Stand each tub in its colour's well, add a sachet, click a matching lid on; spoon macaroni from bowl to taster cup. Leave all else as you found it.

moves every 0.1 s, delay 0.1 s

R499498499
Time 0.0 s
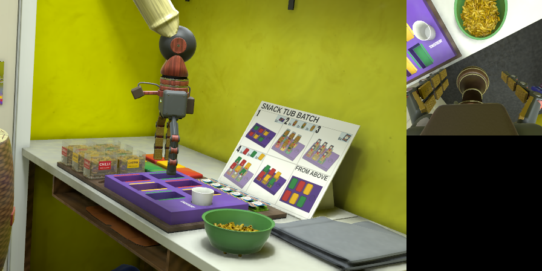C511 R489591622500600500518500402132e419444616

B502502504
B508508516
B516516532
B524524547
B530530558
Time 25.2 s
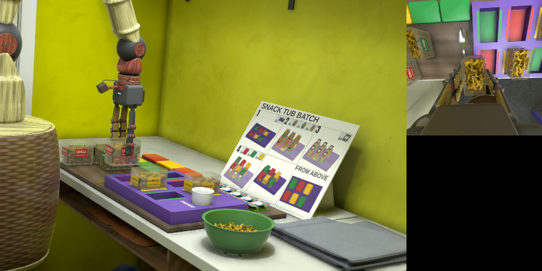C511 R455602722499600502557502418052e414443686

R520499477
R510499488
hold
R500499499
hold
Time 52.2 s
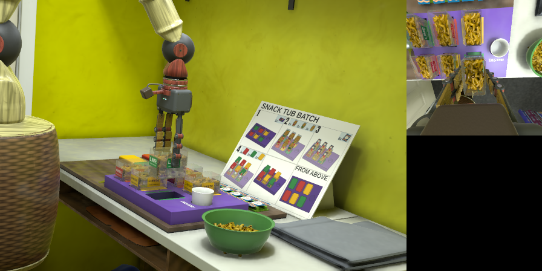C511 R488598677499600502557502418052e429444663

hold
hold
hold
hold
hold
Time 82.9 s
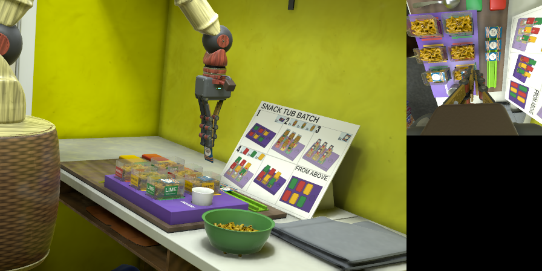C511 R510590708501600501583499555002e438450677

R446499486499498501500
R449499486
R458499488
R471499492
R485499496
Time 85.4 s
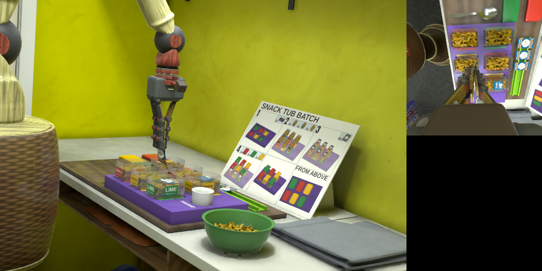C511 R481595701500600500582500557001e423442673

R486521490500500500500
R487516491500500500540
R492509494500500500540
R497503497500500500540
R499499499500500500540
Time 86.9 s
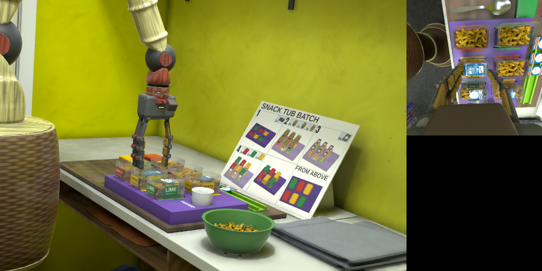C511 R476605698500600500582500557075e427446675

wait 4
R500499500
hold
hold
hold
R503489501
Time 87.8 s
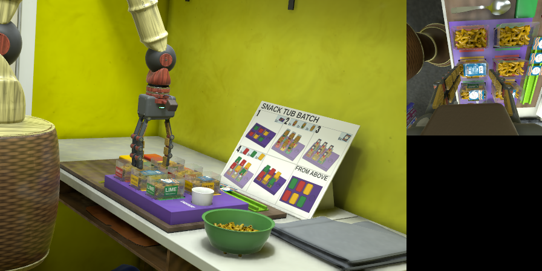C511 R476605698499600500582500557077e427446675

R509481504
R523481511
R535490516
R546498522
R550501524
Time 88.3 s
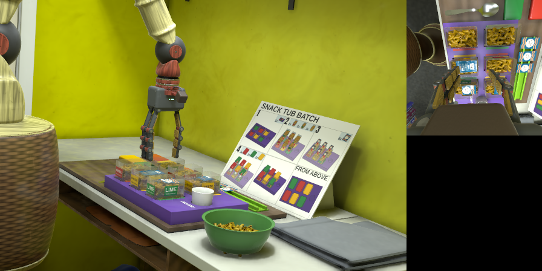C511 R484600702500600500582500557077e428446676

R551502525
R550501524
R550500524
R550501524
R548503523
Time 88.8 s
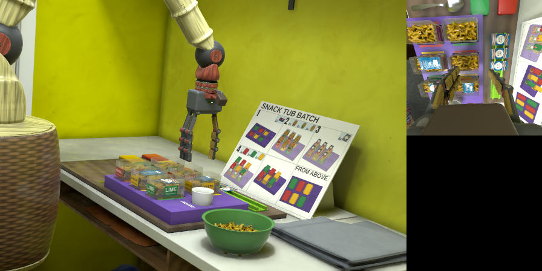C511 R510601715498600500582501557077e444457683

R543508521
R530519515
R517530508
R505532502
R501525500501500498500
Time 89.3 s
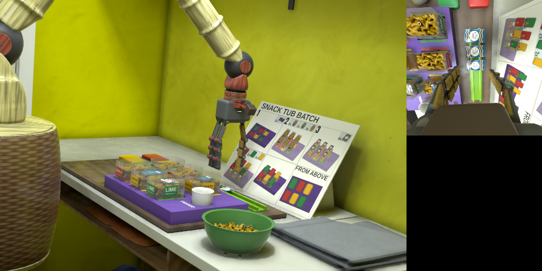C511 R529609724498600500582501557077e456471690

R499513499
hold
R499499499
hold
hold
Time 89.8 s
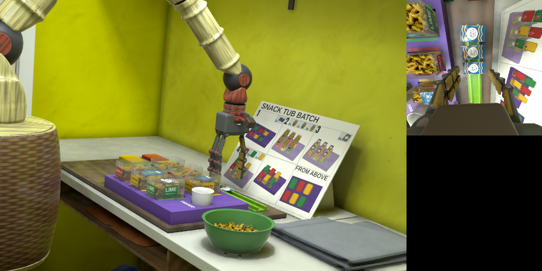C511 R529616724500600501582500557077e459475691

hold
R499507501
R498517502
R497522502499501500500
R499519501500501500486
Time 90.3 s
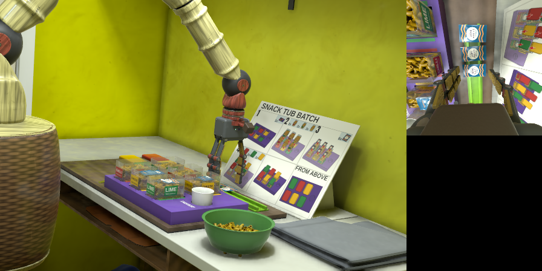C511 R529621725500600500582500557077e460478691

R499511500500500500500
R499504499
R499498499
R499497499500500499481
hold
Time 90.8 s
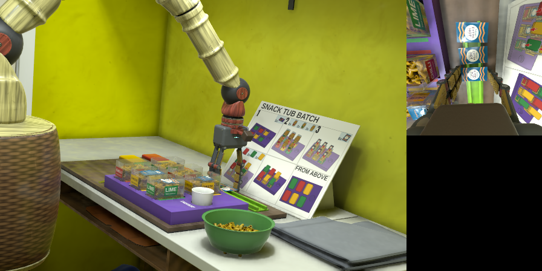C511 R529626725500600500582500557064e461482693

R499496500500500500490
R499496499
R499495499500500500492
R499495499
R499494500
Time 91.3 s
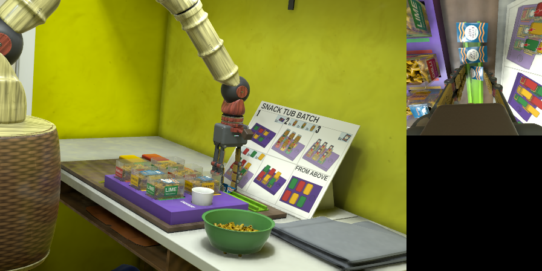C511 R529625725500600500582500557045e461481693

R499494499
R499495499500500500460
R500495499500500500460
R500496500500500500460
R499496500
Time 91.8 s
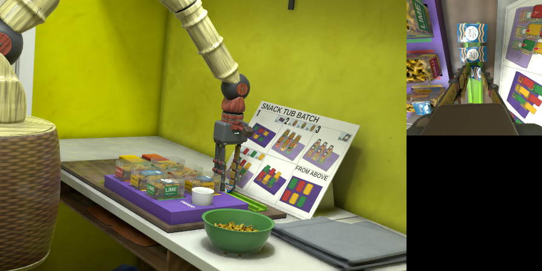C511 R529623725500600500582500557030e460480692

hold
R499497499
hold
hold
hold
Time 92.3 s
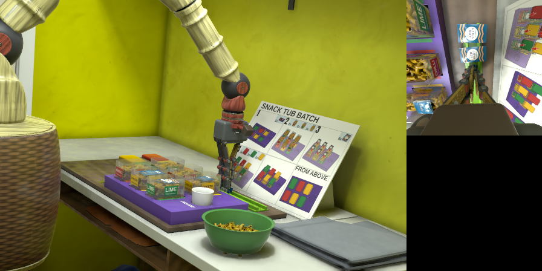C511 R529622725500600500582500557002e460479692

hold
hold
R499486499
R498472499
R497455498
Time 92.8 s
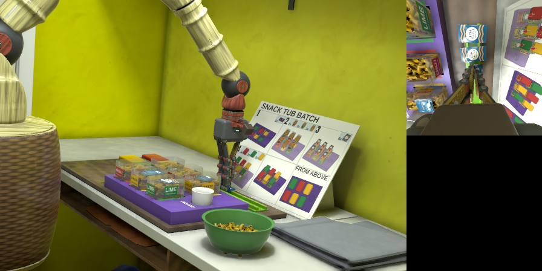C511 R529619725500600500582500557002e460478692

R492447497
R481446493
R469452489500500501500
R458463485
R455473484
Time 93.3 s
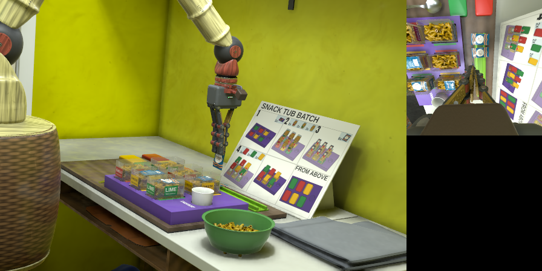C511 R520595722501600501582499557002e448461686

R460486485
R470495489
R483500494
Re503497502
hold
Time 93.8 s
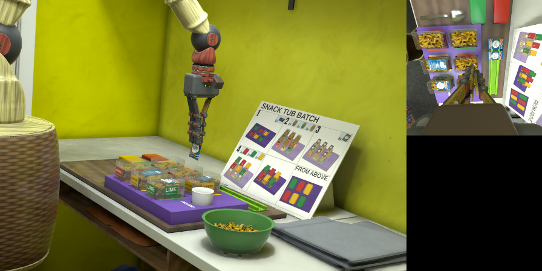C511 R505590717500600500582500557002e436450682

hold
hold
hold
hold
hold
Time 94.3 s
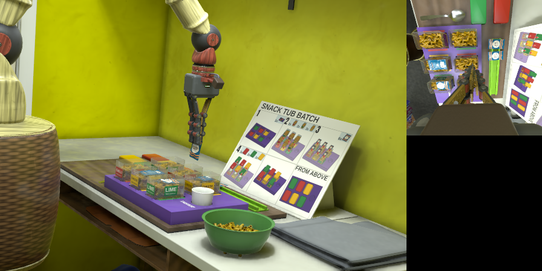C511 R505590717500600500582500557002e436449682

R498509500
R496520501
R492527498
R489524494501499500500
R486521490
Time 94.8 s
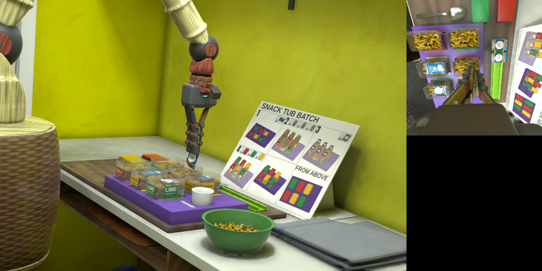C511 R503599717500600500582500557002e438453683

R487517490501500500540
R492509494500500500540
R497503498500500500540
R500499500500500500540
R500499499500500500540
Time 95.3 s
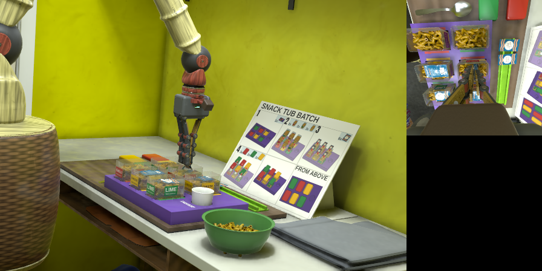C511 R499605714500600501582500557007e440455683

R500498499500500500540
R499498499500500500540
R499498499500500500540
R499498499500500499540
R500498499500500499533
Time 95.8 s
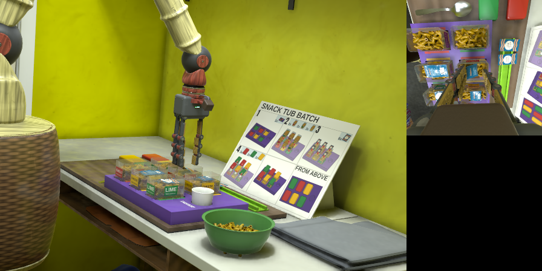C511 R499605714499600501582500557049e440455683

R499498499500500500500
hold
hold
R500499499
hold
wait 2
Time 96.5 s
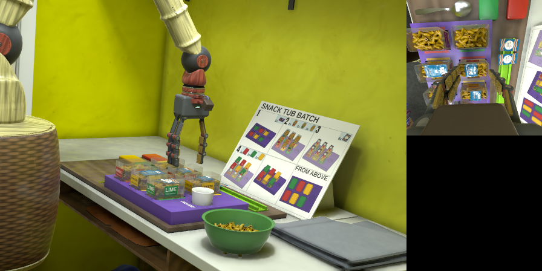C511 R499605714500600501582500557077e440455683

R503489503
R508481508
R521483518
R531494527
R539503534
R540509535
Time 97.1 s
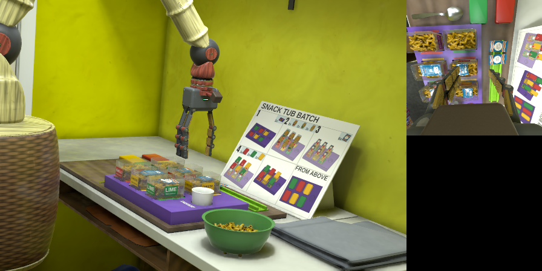C511 R507600721500600501582500557077e442456686

R532520529500500499500
R522530520
R511533510
R506527504
R502515501
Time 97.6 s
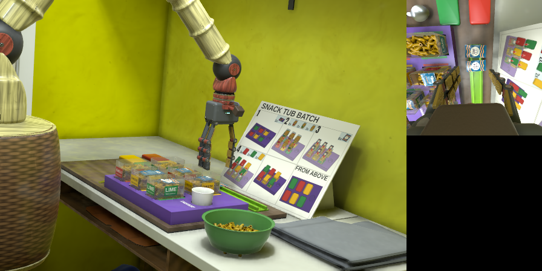C511 R522612734499600499582501557077e454472696

hold
hold
hold
R498508500501498500500
R498518501501497500500
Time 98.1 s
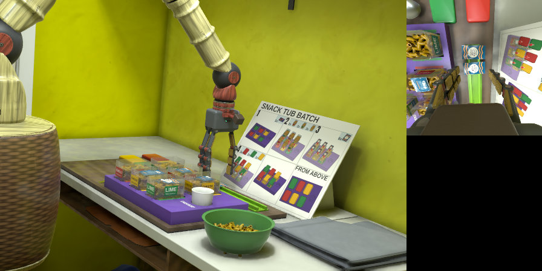C511 R522616734500600500582500557077e455474696

R498523501
R499519501500499500486
R499511499
R499504498
R500498499
